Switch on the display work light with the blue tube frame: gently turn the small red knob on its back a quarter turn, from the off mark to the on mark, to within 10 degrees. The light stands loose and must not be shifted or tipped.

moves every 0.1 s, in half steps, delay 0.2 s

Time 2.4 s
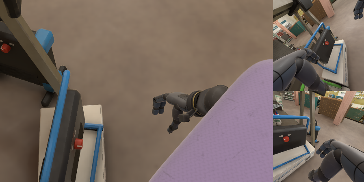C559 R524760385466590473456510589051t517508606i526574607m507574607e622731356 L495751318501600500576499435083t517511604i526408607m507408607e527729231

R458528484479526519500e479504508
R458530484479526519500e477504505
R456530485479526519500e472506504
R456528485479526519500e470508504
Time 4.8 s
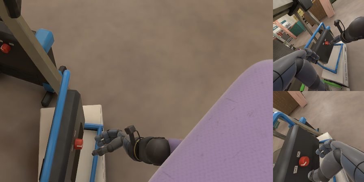C559 R479782376407532485509562578051t517507606i526574607m507574607e589734351 L495751318501600500576499435083t517511604i526408607m507408607e527729231

hold
R490496502t500505500i500495500m500495500e487498515
R477496505e475498528
R469496508t500505500i500495500m500495500e466496532
R469498507t500504500i500495500m500495500e463492530
R466496505t500504500i500495500m500495500e459490531
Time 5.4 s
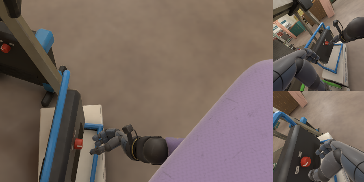C559 R477782376407532485509562578045t517510606i526570607m507570607e586734354 L495751318501600500576499435083t517511604i526408607m507408607e527729231

R466496505t500504500i500495500m500495500e459488527
R476496503t500504500i500495500m500495500e468490521
R486496501t500504500i500495500m500495500e481494514
Rt500504500i500495500m500495500e489498508
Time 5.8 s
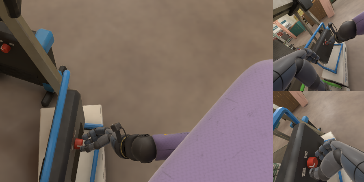C559 R470782378407532485509562578034t517515606i526564607m507564607e579732360 L495751318501600500576499435083t517511604i526408607m507408607e527729231

Rt500504500i500495500m500500499
Rt500504500i500495500m500501500
Rt500499500i500494500
hold
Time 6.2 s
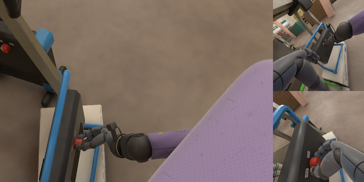C559 R468782378407532485509562578025t517519606i526560607m507560607e577731362 L495751318501600500576499435083t517511604i526408607m507408607e527729231

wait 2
R500496498489502504500i500493499e497498513
R502498498477506509500e501498522
R502498498469508510500t500506499i500495498m500497499
R502500498466508511500t501512498i500491497m500494498
R502500498464508512500t501518495i500487495m500492497
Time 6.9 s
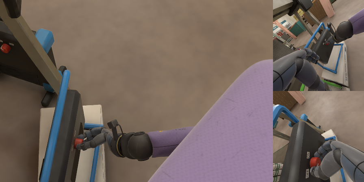C559 R468782378405528485509568573026t517518606i526559607m507559607e577731365 L495751318501600500576499435083t517511604i526408607m507408607e527729231

R502500498463510510500i500487495e502500498
R502500498463510510500i500486495m500492497
R504500497463510510500t500511498i500490497m500494499e501500494
R504498497463510508500t500512497i500489496m500493498
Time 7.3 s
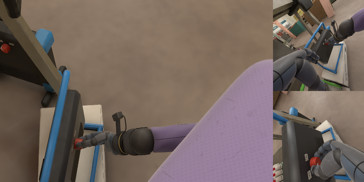C559 R468782378402516485507586551022t517521605i526558607m507558607e578731365 L495751318501600500576499435083t517511604i526408607m507408607e527729231

R504498497463512508500t500511498i500490497m500494499e500500500
R501498496465512507500t500513497i500489496m500493498
R501498496464510505500t500515497i500488496e498500500
R501498496462510506500t500516495i500487495m500492497
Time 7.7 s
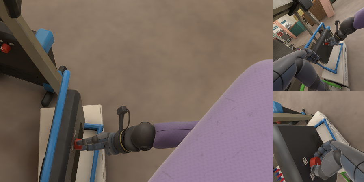C559 R468782378401506491503597525022t518521605i526558607m507558607e579731365 L495751318501600500576499435083t517511604i526408607m507408607e527729231

R503498495462512504500
R503496495464512503500
R503496495464512501500
R503496495462510502500
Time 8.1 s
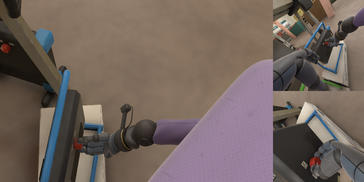C559 R468782378400500499500600497021t518521605i526558607m507558607e579732366 L495751318501600500576499434083t517511604i526408607m507408607e527729231

R503496495462510502500
R503496495463512500500
R503496495463512498500
R503496495463510498500
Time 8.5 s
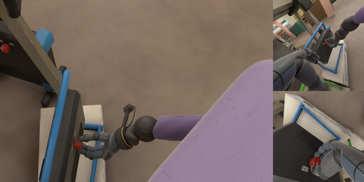C559 R468782378400499507497595469021t518521605i526558607m507558607e579731369 L495751318501600500576499435083t517511604i526408607m507408607e527729231

R503496495463508498500
R503496495465508499500
R504494497471506498500
R504496497483504497500
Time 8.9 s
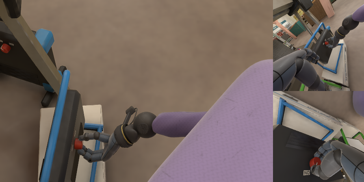C559 R468782378401503515494583444021t518521605i526558606m507558606e579731369 L495751318501600500576499435083t517511604i526408607m507408607e527729231

R504496497
hold
hold
Rt499508498i500494498m500497499
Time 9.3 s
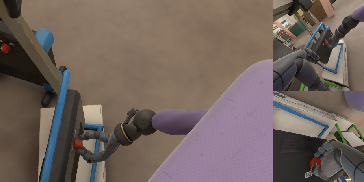C559 R468782378402506518492574433021t518521605i526558606m507558606e578731369 L495751318501600500576499435083t517511604i526408607m507408607e527729231

R505496497t500501500i500501500m500501500
Rt500498500i500502500m500502500
R508498498t500496500i500504500m500504500
R518498496502498500500t500490500i500510500m500510500
R532498497506496501500t499477500i500523500m500521500
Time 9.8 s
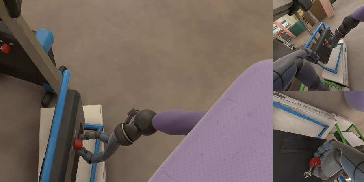C559 R468782377402506518492574433025t518520605i526560607m507560607e579731369 L495751318501600500576499435083t517511604i526408607m507408607e527729231

R556494496515492505500t499472499i500529500m500526500
R580490493524486509500t500480498m500521499
R592482491531482510500t500490498m500512499
R586478490529482510500
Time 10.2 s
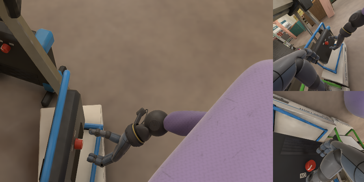C559 R478782376401503514494579439075t517494606i526584607m507584607e586733369 L495751318501600500576499434083t517511604i526408607m507408607e527729231

R554484493518488507500
R518492498
hold
hold
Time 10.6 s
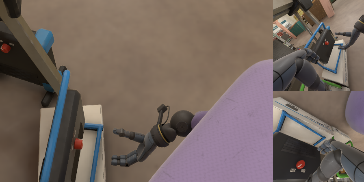C559 R492778375400496503495588453083t517489604i526592607m507592607e605733371 L495751318501600500576499435083t517511604i526408607m507408607e527729231

hold
hold
hold
hold
